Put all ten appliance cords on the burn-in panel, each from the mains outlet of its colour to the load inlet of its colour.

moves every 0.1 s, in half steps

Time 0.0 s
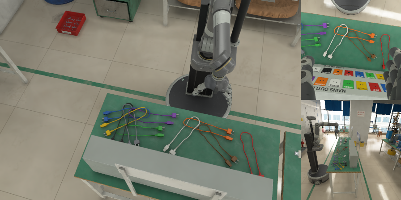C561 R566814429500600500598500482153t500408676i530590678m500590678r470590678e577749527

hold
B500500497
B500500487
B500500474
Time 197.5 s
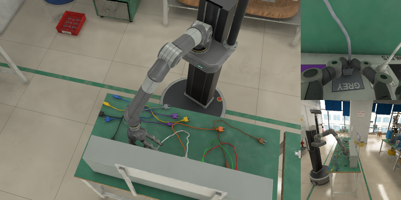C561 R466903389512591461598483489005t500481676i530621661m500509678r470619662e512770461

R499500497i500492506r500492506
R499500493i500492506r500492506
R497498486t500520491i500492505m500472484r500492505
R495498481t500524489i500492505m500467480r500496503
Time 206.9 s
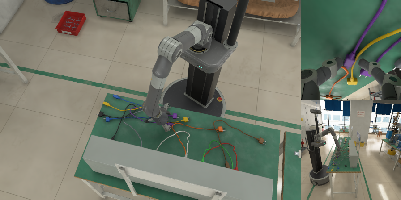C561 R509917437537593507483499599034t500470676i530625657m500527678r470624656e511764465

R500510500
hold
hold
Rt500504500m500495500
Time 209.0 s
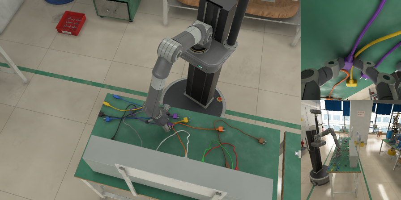C561 R509918437537593507483499599016t500475675i530616664m500514678r470618663e511765464

R471484486t500533484i500492506m500451466r500492506
R459474478t500528487i500492505m500457473r500492505
R456460475t500523491i500492505m500464480r500492505
R458442476t500518494i500492505m500471486r500492505
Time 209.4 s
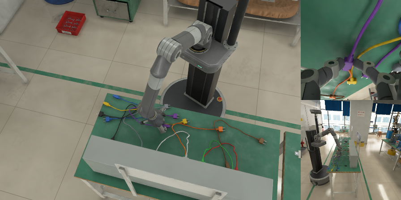C561 R501912432537593507483499599016t500475675i530606671m500514678r470607670e511764465

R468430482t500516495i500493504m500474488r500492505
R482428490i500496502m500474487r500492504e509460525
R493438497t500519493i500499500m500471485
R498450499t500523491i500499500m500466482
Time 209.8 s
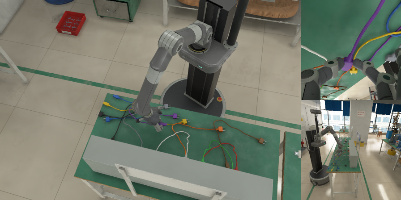C561 R496897430536593507483499599017t500474675i530600675m500514678r470598675e513756470

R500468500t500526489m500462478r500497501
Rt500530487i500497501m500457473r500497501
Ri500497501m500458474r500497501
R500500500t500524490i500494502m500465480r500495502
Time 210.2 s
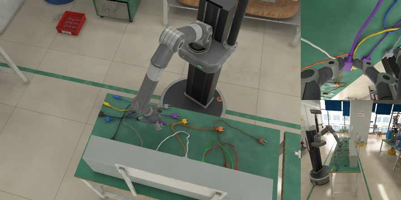C561 R496893430536593507483499599016t500475675i530597675m500514678r470594676e514753471

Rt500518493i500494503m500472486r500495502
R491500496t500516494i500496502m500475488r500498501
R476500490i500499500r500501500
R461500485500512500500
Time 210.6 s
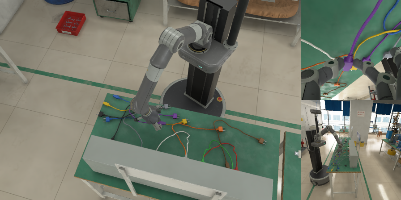C561 R494893428537593507483499599016t500474675i530592678m500514678r470591678e513755471

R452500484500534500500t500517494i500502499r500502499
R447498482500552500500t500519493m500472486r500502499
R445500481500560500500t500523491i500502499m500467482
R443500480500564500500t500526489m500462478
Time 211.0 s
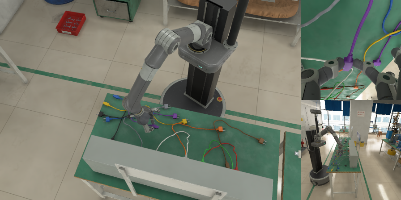C561 R482893424537593495518499598016t500475675i530593677m500514678r470594677e508757472

R441500479498566499500t500530486m500458473
R441500479497566501500t500533484m500454469
R443500480499564502500t500536482m500450464e486500512
R444500478500564500500
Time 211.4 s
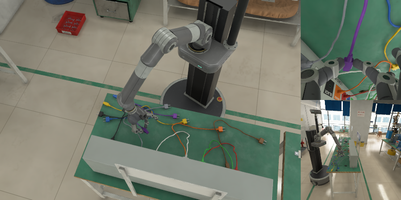C561 R469893419530593477563499577015t500475675i530594676m500513677r470594677e505758475

R444500478500564500500
R444504478499566502500
R446508475499566502500
R449516476499562502500
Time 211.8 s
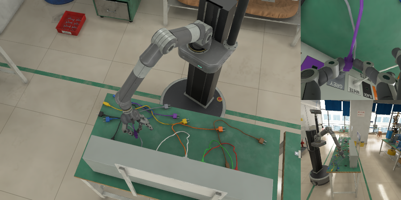C561 R457894413515593466593498537015t500475675i530594676m500514677r470594677e504759474

R456524477499560502500
R467526480499550502500
R477526484499534502500
R487522490499520502500
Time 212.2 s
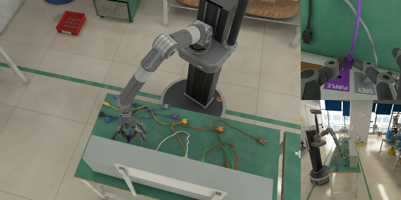C561 R448900409501593462600499500015t500475675i530594676m500514677r470594677e505764469

R495510496
R500502500t500533484m500452467
Rt500528487i500496502m500458474r500496501
Rt500523490i500492503m500465480r500493503
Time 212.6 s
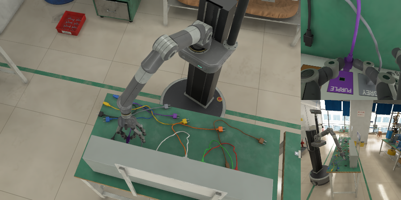C561 R448901408499592462600499497015t500475675i530593677m500514677r470593677e505764469

R499500491501502498500t500518493i500493503m500472486
R497500477500504496500t500516494i500499500m500475488r500499500
R492502462500506496500i500504499r500503499
R488502456499508493500i500505498r500505498
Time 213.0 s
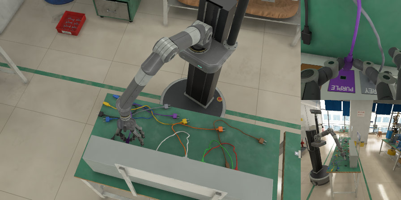C561 R447901403500592462600497494016t500475675i530589678m500514678r470589678e506767466

R492502457499508493500
R491500464t500519493i500503499m500472486r500503499
R493498471t500523491m500467482
R492498477t500517494i500500501m500473487r500500499
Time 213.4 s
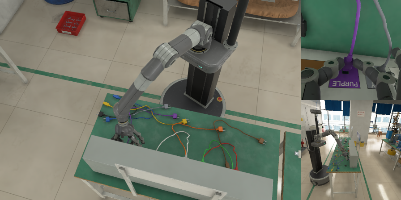C561 R445901395502592462599494490016t500475675i530594677m500514678r470594677e506773463

R495500481i500499500m500474487
R497500481t500519493i500499500m500472485r500501500
R494500482t500523491m500467481r500502500
R494500482t500526489m500462477
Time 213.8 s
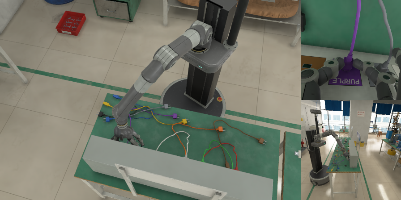C561 R444902392502592462599493490016t500475675i530595676m500514677r470594676e506776462

R494498478t500529487m500457473
R494500478t500533485i500499500m500453469
R494498474t500536482m500450464
R493500471
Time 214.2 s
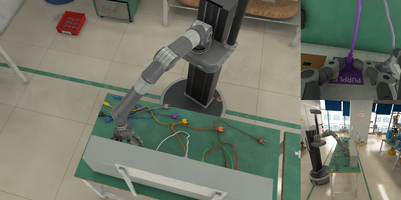C561 R443901390503593462599493491015t500476675i530597675m500514677r470594677e506778461

R493502471
Rt500534483
R496498474
hold
hold
